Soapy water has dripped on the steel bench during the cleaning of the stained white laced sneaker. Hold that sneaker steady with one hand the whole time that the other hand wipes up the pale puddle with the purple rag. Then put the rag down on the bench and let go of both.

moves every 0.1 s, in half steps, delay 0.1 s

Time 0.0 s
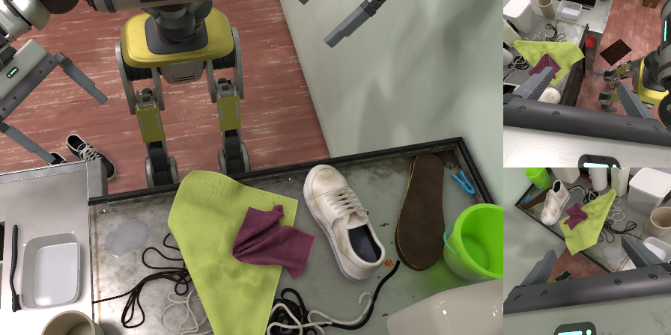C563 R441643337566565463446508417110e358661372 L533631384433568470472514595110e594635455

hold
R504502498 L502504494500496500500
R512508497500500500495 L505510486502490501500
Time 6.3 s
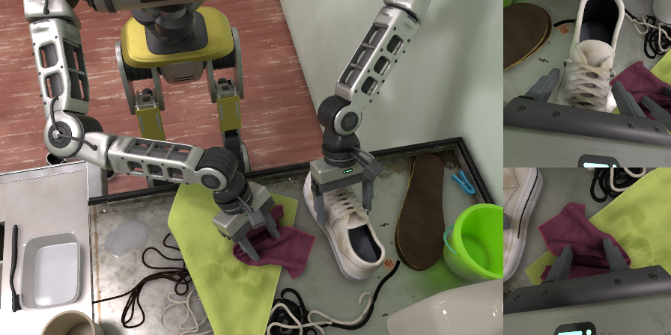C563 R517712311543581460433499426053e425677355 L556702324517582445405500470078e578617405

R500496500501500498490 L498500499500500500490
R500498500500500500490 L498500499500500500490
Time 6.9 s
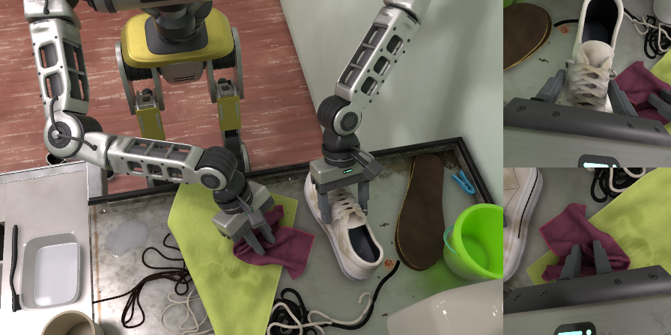C563 R517711311544581460433500426022e425677355 L556702324517582445405500470072e578617405

R500500500500500500490
R500500500500500500490 L500500500500500500490
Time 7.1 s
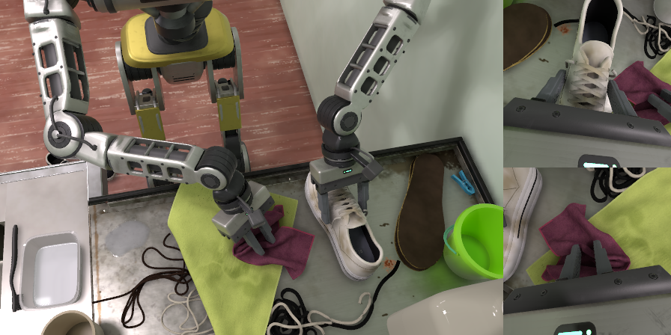C563 R517711311544581460433500426012e425677355 L556702324517582445405500470070e578617405

R500500500500500500493 L500500500500500500490
R500500500500500500494 L500500500500500500490
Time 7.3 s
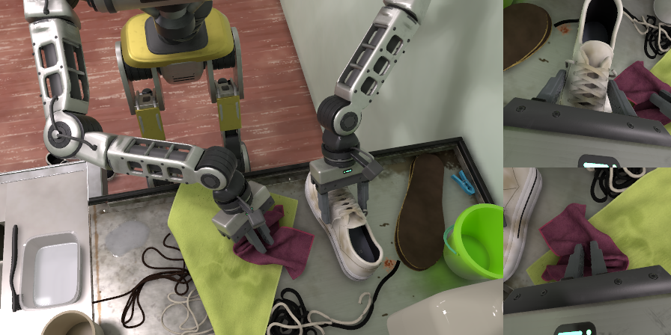C563 R517711311544581460433500426005e425677355 L556702324517582445405500470069e578617405

hold
hold
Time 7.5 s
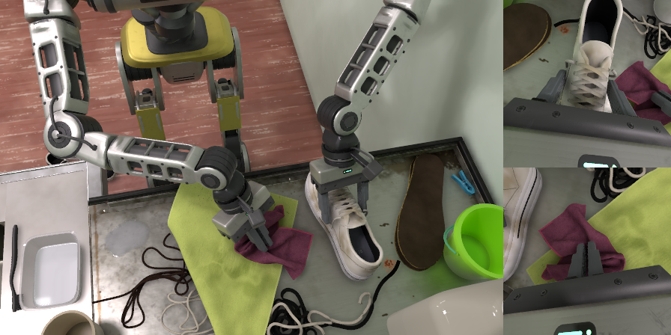C563 R517711311544581460433500426006e425677355 L556702324517582445404500470069e578617405

hold
hold
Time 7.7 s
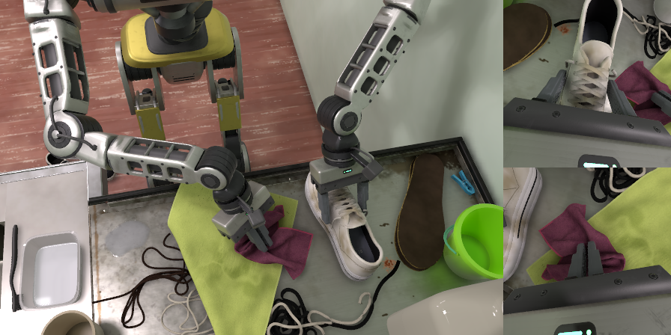C563 R517711311544581460433500426006e425677355 L556702324517582445404500470069e578617405

hold
hold
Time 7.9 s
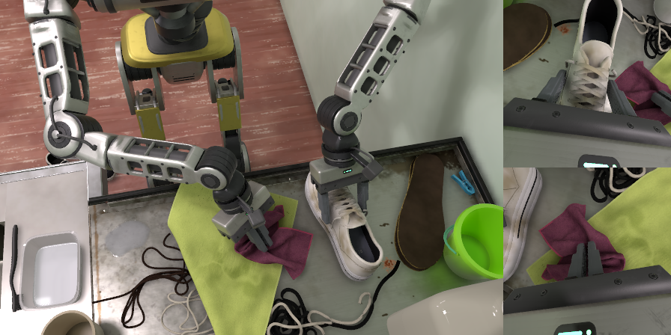C563 R517711311544581460433500426006e425677355 L556702324517582445405500470069e578617405

hold
hold
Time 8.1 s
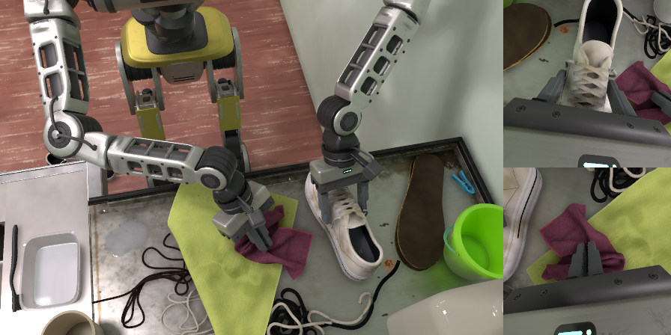C563 R517711311544581460433500426006e425677355 L556702324517582445405500470069e578617405

hold
hold
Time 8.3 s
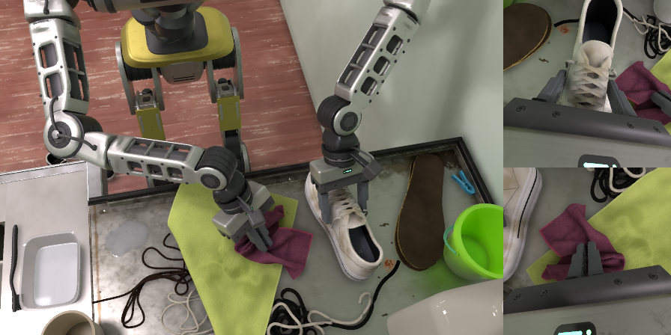C563 R517711311544581460433500426006e425677355 L556702324517582445405500470069e578617405

hold
hold
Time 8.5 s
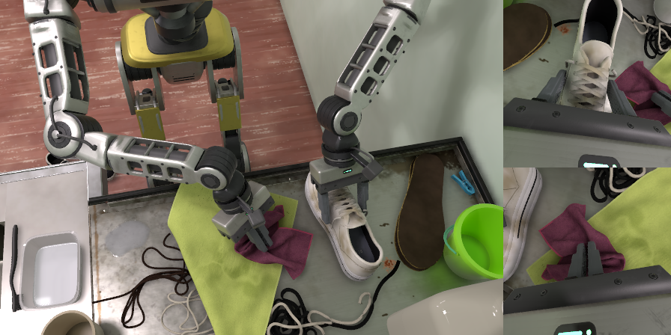C563 R517711311544581460433500426006e425677355 L556702324517582445405500470069e578617405

hold
hold
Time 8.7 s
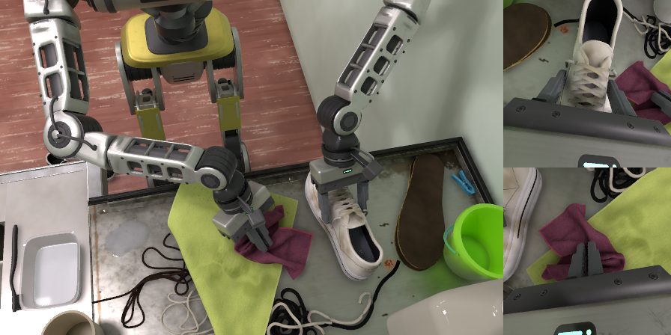C563 R517711311544581460433500426006e425677355 L556702324517582445405500470069e578617405

hold
hold
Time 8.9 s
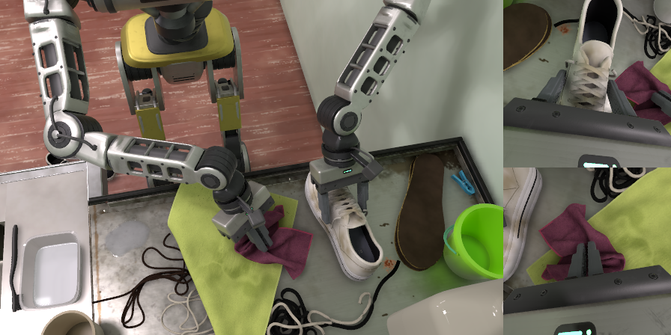C563 R517711311544581460433500426006e425677355 L556702324517582445405500470069e578617405

hold
hold
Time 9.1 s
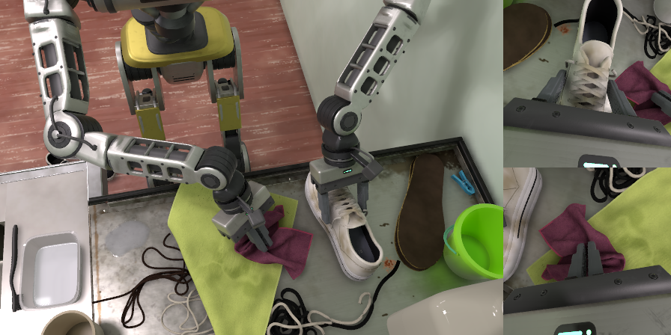C563 R517711311544581460433500426006e425677355 L556702324517582445405500470069e578617405

hold
hold
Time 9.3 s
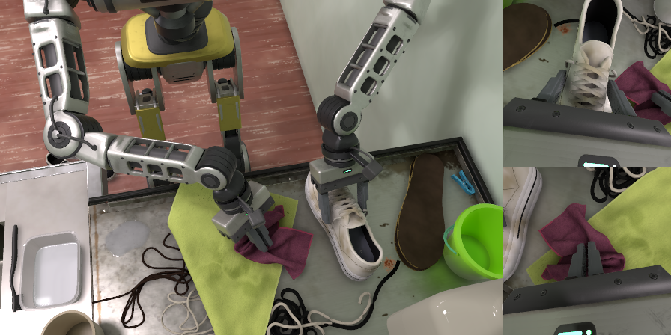C563 R517711311544581460433500426006e425677355 L556702324517582445405500470069e578617405

hold
hold
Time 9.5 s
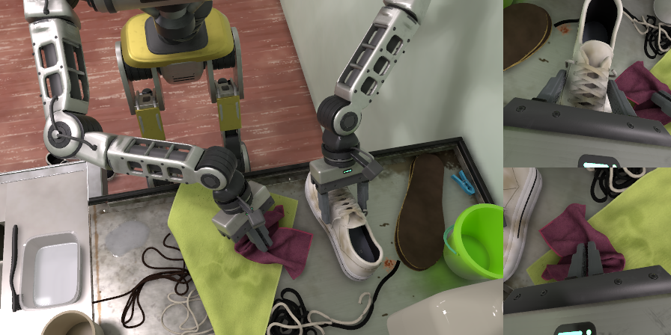C563 R517711311544581460433500426006e425677355 L556702324517582445405500470069e578617405

hold
hold
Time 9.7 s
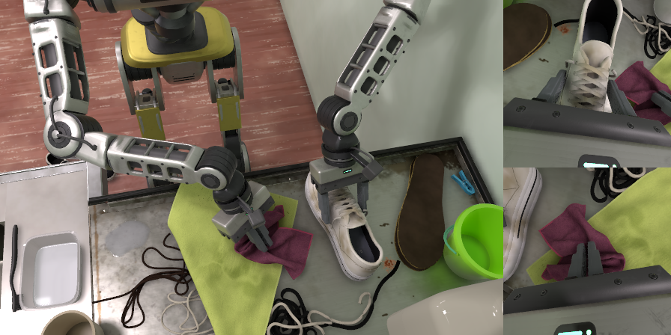C563 R517711311544581460433500426006e425677355 L556702324517582445405500470069e578617405

hold
hold
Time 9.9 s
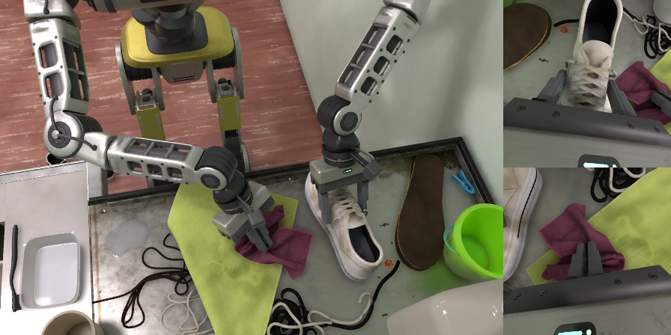C563 R517711311544581460433500426006e425677355 L556702324517582445405500470069e578617405

hold
hold
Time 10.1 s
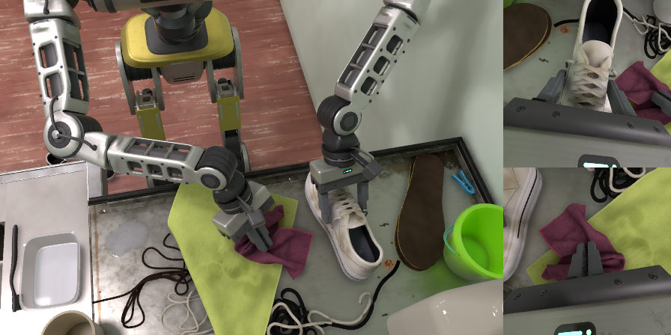C563 R517711311544581460433500426006e425677355 L556702324517582445405500470069e578617405

hold
hold
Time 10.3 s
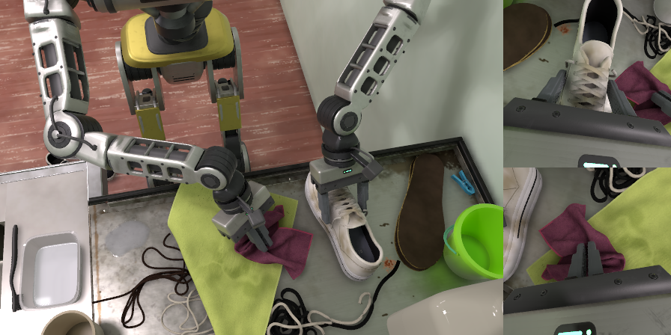C563 R517711311544581460433500426006e425677355 L556702324517582445405500470069e578617405

hold
hold
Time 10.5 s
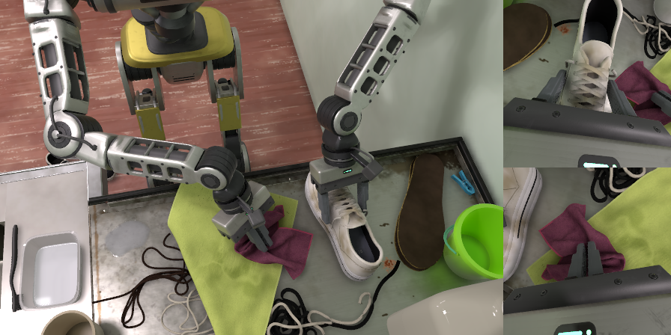C563 R517711311544581460433500426006e425677355 L556702324517582445405500470069e578617405

hold
hold
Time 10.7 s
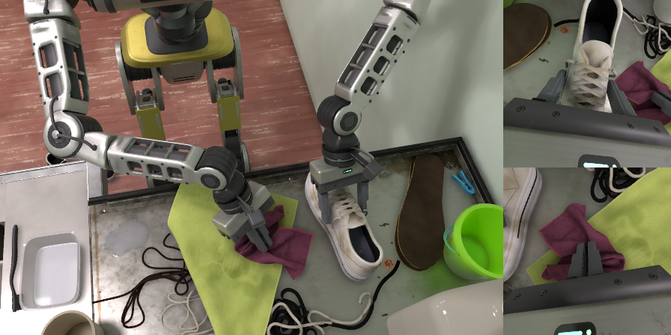C563 R517711311544581460433500426006e425677355 L556702324517582445405500470069e578617405

hold
hold
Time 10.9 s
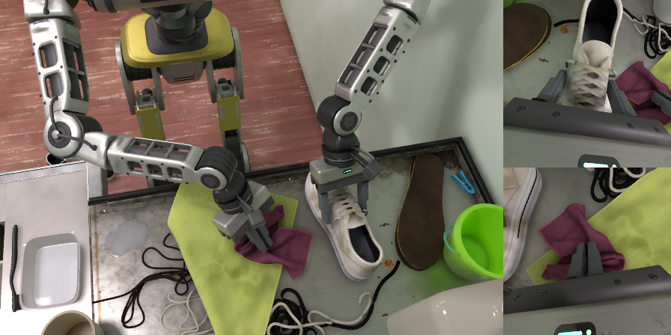C563 R517711311544581460433500426006e425677355 L556702324517582445405500470069e578617405

hold
hold
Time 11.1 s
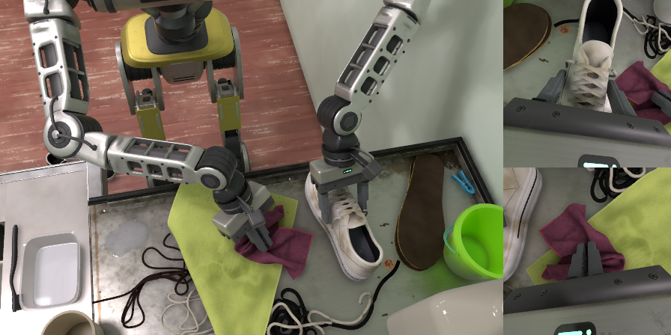C563 R517711311544581460433500426006e425677355 L556702324517582445405500470069e578617405

hold
hold
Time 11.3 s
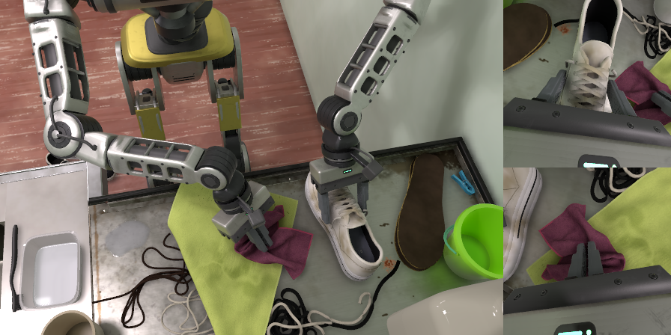C563 R517711311544581460433500426006e425677355 L556702324517582445405500470069e578617405

hold
R500482500
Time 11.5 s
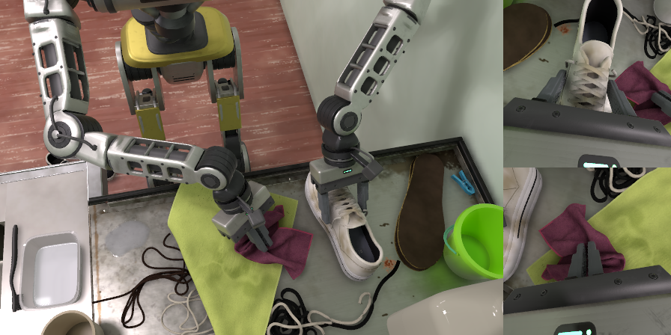C563 R517711311544581460433500426006e425677355 L556702324517582445405500470069e578617405

R500462500
R501436498
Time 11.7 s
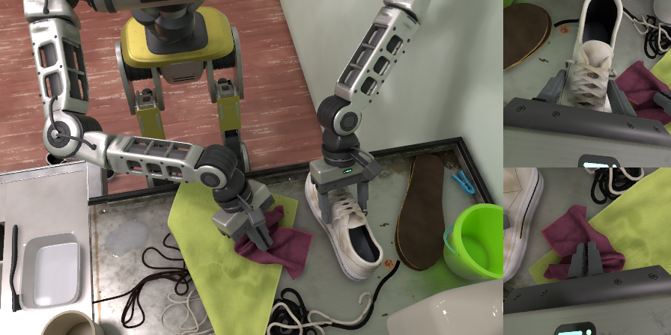C563 R517708311544581460433500426006e425677354 L556702324517582445405500470069e578617405

R497418500
R482408506
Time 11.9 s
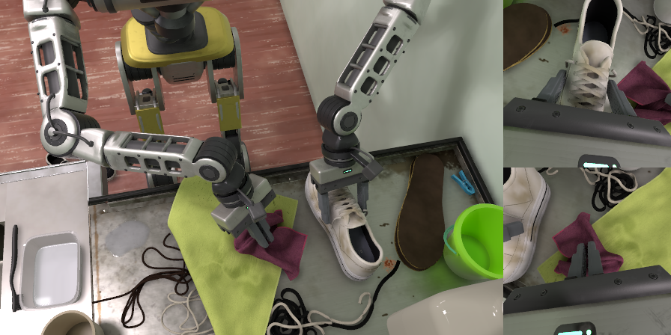C563 R517701311544581460433500426006e425674353 L556702324517582445405500470069e578617405

R460412509502504501500
R432436513502510501500
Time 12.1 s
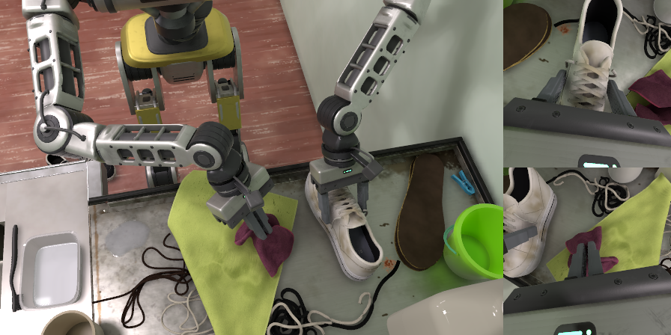C563 R514690312544581460432500426006e424669351 L556702324517582445405500470069e578617405

R410464518502516501500
R397484521503516502500
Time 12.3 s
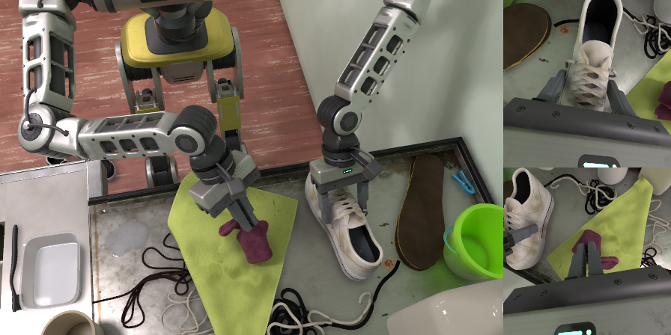C563 R505684314541581458429500430006e419666350 L556702324517582445405500470069e578617405

R395496524503516502500
R393500526503516502500
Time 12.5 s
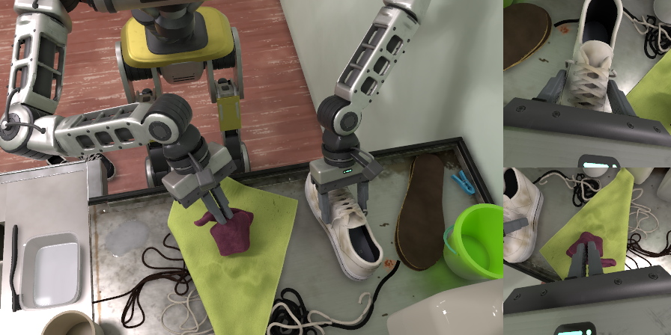C563 R494682316538582457425500434006e410667350 L556702324517582445405500470069e578617405

R392500525503516502500
R393500523503516502500
